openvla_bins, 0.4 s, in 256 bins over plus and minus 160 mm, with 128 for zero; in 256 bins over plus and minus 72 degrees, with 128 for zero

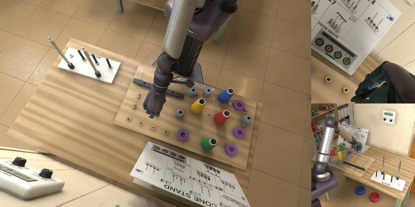R 6 37 776, -5 40 92, -36 85 -39, 1, tips 15 37 124, 21 51 125, 4 56 126, -13 48 122, -28 49 109. Base. Camera 871, 2 -34 -94

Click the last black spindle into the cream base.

83 66 143 128 132 139 0 128 128 128 128 128 129 129 127 128 128 127 128 128 128 128 128 128 128
